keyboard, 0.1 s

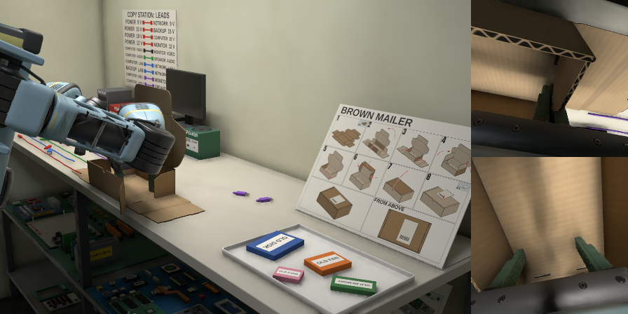R -268 480 1398, 0 100 1, 79 0 61, 84. L -350 474 1554, 30 92 24, -62 0 79, 3. Base. Camera 495, 0 26 96, 100 -1 0

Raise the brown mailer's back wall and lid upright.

L> f1 z2
